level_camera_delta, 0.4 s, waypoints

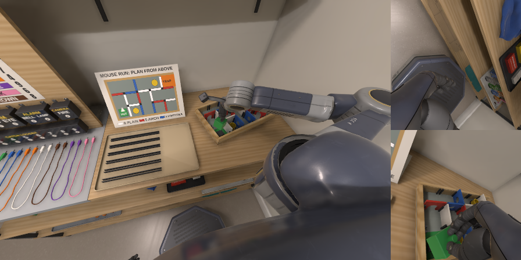R 121 435 409, -1 100 0, 13 0 99, 7, tips 14 35 124, 24 57 125, 6 56 126, -10 41 60, -22 40 55. L -256 781 -120, 87 14 47, 31 -90 -30, 96, tips 15 12 123, 21 -106 124, 4 -106 125, -13 -107 122, -28 -104 102. Base. Head -25 52. Camera 1467, 0 79 61, 100 0 0

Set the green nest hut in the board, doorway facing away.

R518528520500549500493t500504499i500498500m500498499r500500500l500500500 L500500500500500500500 B500500500
